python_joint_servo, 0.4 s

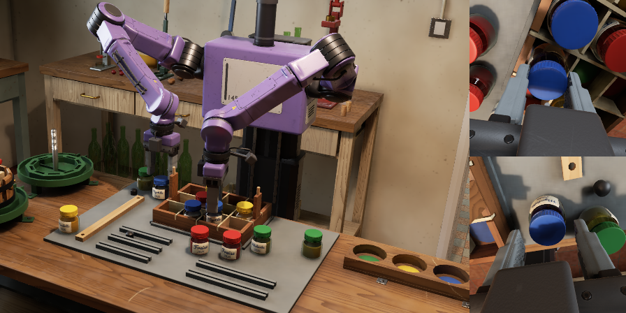R joints 130 43 38 131 81 66 -124, 371 -176 93, 0 0 -100, -5 -100 0, 60. L joints 121 10 44 94 -38 -63 -1, 496 49 97, 0 0 -100, -98 -22 0, 43. Torso joints 743. Base. Camera 1813 606 789, -87 -34 -36, -38 92 6
right.servo_j([2.274, 0.758, 0.658, 2.291, 1.421, 1.148, -2.158])
right.gripper.move(0.060)
left.servo_j([2.107, 0.178, 0.768, 1.633, -0.658, -1.105, -0.025])
left.gripper.move(0.043)
torso.move(0.743)
base.move(0.000, 0.000, 0.000)

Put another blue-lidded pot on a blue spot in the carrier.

right.servo_j([2.219, 0.738, 0.643, 2.275, 1.379, 1.101, -2.115])
left.servo_j([2.082, 0.165, 0.752, 1.626, -0.682, -1.071, -0.028])
left.gripper.move(0.033)
